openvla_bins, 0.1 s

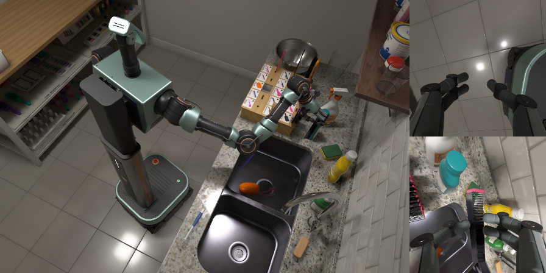R 511 -64 1310, 55 62 56, 59 19 -78, 20, tips 0 -21 131, 12 16 131, -12 16 131. L -554 -5 2141, -9 42 90, 73 64 -23, 32, tips 0 25 145, 12 -24 147, -12 -23 146. Base. Camera 2193, 4 -55 -84

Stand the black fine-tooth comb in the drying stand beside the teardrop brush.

125 112 127 128 151 124 9 128 128 128 128 128 128 128 128 128 128 128 128 128 128 128 65 128 128 128 128 128 128 128 128 128 128 128 128
